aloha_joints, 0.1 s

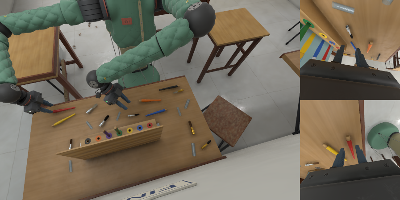R joints 118 94 -119 113 103 -84 -70, 568 -601 58, 0 28 -96, -100 2 0, 33. L joints 111 -2 -113 101 85 -98 -21, 676 -167 96, 42 51 -75, -84 53 -12, 35. Torso joints 535. Base. Camera 1032 -122 807, -44 11 -89, 25 97 0
[1.945, -0.036, -1.976, 1.761, 1.488, -1.717, -0.373, 0.31, 2.065, 1.633, -2.077, 1.967, 1.796, -1.470, -1.225, 0.30, 0.535, 0.000, 0.000, 0.000]

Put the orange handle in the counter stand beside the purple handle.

[1.915, 0.062, -1.945, 1.816, 1.572, -1.703, -0.290, 0.31, 2.064, 1.633, -2.078, 1.966, 1.795, -1.470, -1.226, 0.30, 0.535, 0.000, 0.000, 0.000]
